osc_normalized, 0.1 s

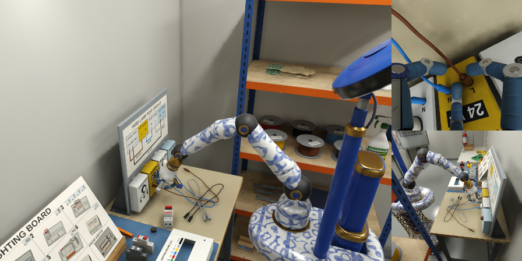R 680 17 73, 43 1 -90, 77 51 38, 31, tips 0 -25 133, 21 12 133, -19 11 133. Base. Camera 118 1094 1013, 30 -84 -46, -94 -34 1

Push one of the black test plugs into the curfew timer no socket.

[-0.049, 0.003, 0.067, -0.003, 0.014, 0.028, 0.56, 0.000, 0.000, 0.000, 0.000, 0.000, 0.000, 0.000, 0.000, 0.000, 0.000, 0.000, 0.000]
